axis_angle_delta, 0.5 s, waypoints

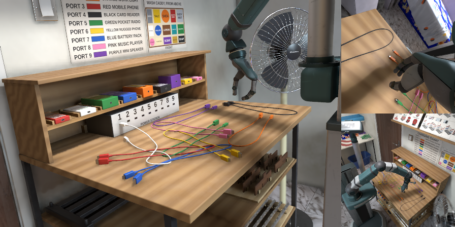R 236 515 873, -12 36 -93, 0 -93 -36, 26, tips 15 26 124, 24 68 125, 6 68 125. Base. Camera -825 7 1117, 75 61 -25, 61 -79 -8

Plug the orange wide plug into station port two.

position: 2.4 -7.3 -0.6; rotation: -0.88 0.21 -0.42 25.9; gripper: 2.6; thumb: 0.0 0.0 0.0
base: 0.0 0.0 0.0
